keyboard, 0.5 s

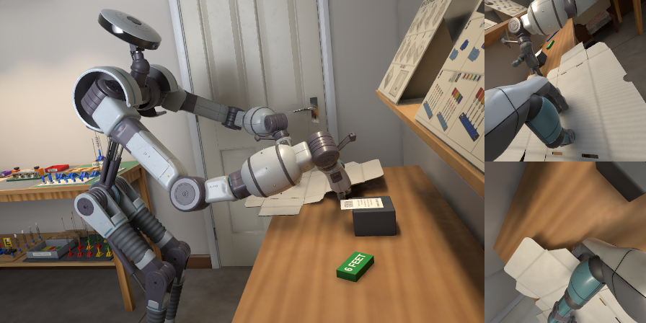R 283 406 1345, 11 17 98, 26 94 -20, 119, tips 21 -14 152, 30 130 153, 5 130 155. L 147 470 1597, 16 99 1, -15 1 99, 49, tips 21 -23 153, 30 -92 155, 6 -93 154. Base. Camera 495, -3 23 97, 99 13 0

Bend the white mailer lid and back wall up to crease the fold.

R> a38 r8 w12 i3 q13 l11 index -1 -3 0 middle 1 0 0 L> z3
